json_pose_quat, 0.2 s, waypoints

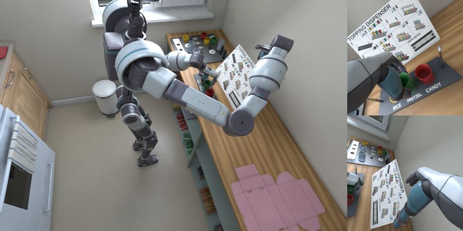R 724 -194 1230, 1 -1 -100, 64 77 0, 119, tips 21 -14 152, 30 130 154, 6 130 155. L 539 3 920, 0 0 -100, -99 13 0, 45, tips 22 -24 153, 30 -89 155, 6 -90 154. Base. Camera -134 -870 2012, 24 51 -83, 94 -34 7
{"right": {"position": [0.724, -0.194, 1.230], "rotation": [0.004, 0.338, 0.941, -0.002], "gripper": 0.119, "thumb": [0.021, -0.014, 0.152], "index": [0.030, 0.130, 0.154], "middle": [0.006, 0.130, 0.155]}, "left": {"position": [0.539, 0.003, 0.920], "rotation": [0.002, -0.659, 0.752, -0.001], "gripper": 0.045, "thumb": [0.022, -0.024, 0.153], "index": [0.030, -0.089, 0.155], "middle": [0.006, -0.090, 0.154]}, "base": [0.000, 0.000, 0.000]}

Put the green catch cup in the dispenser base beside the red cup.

{"left": {"position": [0.540, 0.003, 0.913], "rotation": [0.003, -0.659, 0.752, -0.005], "gripper": 0.030, "thumb": [0.022, -0.036, 0.151], "index": [0.030, -0.082, 0.153], "middle": [0.006, -0.086, 0.153]}}
